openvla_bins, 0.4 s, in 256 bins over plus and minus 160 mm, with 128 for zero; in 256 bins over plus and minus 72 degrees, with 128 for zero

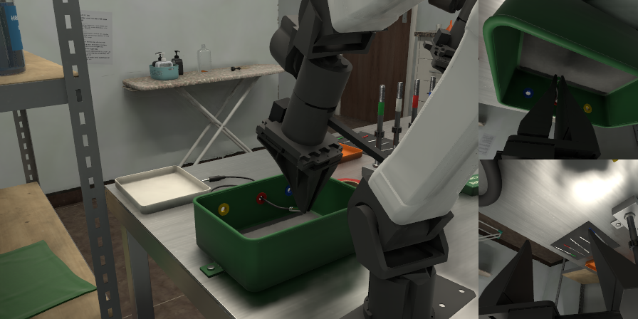R 467 -147 989, -22 78 59, -16 57 -81, 75. L 91 60 625, -22 78 59, -73 27 -63, 5. Camera 313, -3 -95 -32

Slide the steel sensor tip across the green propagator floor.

128 128 128 128 128 128 255 160 135 117 112 117 108 14
